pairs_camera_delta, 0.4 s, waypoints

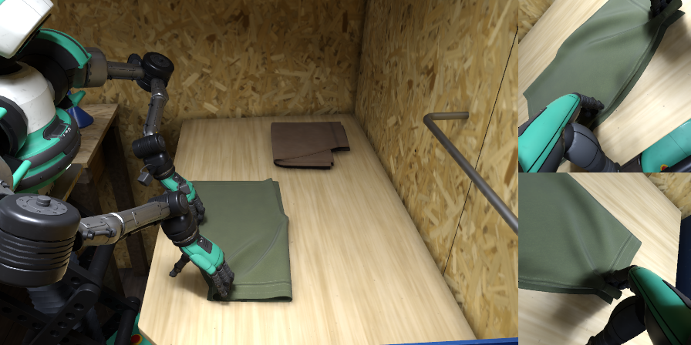R -135 240 981, -29 80 53, 96 25 13, 96, tips 15 -13 123, 21 106 124, 4 107 125, -13 107 121, -29 104 102. L -226 124 1168, -28 80 53, -96 -25 -14, 96, tips 15 12 123, 21 -106 124, 4 -106 125, -13 -107 122, -27 -102 103. Base. Camera 773, -2 -84 -54

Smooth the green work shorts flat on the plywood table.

R: position x=-18 y=+1 z=+1 rotation rx=+0.0 ry=-0.1 rz=+0.1 thumb thumb_x=+0 thumb_y=+0 thumb_z=+1 index index_x=+0 index_y=+0 index_z=+0 middle middle_x=+0 middle_y=-1 middle_z=+0 ring ring_x=+0 ring_y=+0 ring_z=+0 little little_x=+0 little_y=+0 little_z=+0 | L: position x=-11 y=+1 z=+0 grip=-1 thumb thumb_x=+0 thumb_y=+0 thumb_z=+0 index index_x=+0 index_y=+0 index_z=+0 middle middle_x=+0 middle_y=+0 middle_z=+0 ring ring_x=+0 ring_y=+0 ring_z=+0 little little_x=+0 little_y=-2 little_z=-1
